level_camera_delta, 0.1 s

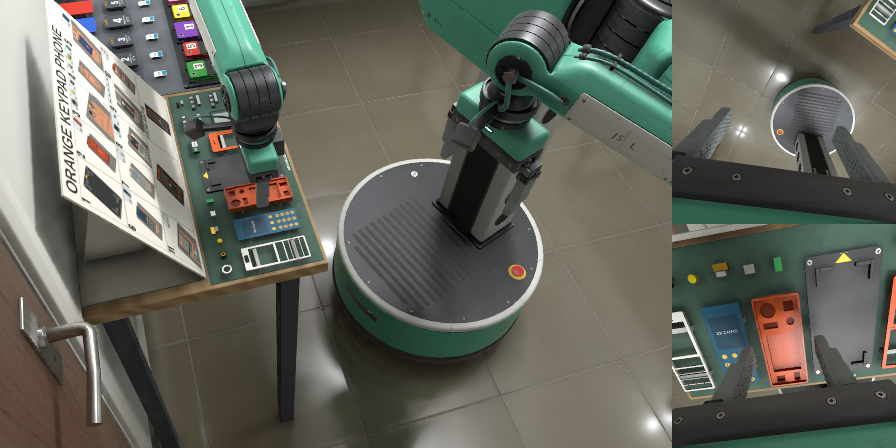R -78 852 699, 0 100 0, -33 0 95, 64. L 238 643 558, 0 100 0, -61 0 79, 110. Base. Camera 893, 6 81 59, 100 -7 0

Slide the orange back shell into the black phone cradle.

R500513500500503501500 L500500500 B500500500
